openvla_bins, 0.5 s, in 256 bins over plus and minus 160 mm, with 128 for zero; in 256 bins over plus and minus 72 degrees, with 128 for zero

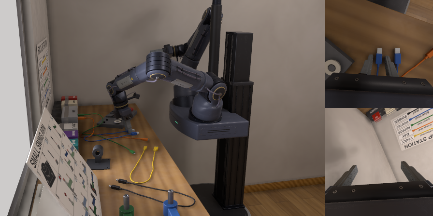R -61 -320 2013, -99 14 -4, 3 -7 -100, 110. L -163 104 1620, 22 90 37, 45 24 -86, 29. Base. Camera 548, 1 -96 -27

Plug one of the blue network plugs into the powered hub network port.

128 128 128 128 128 128 255 128 128 128 128 128 128 19 128 128 128
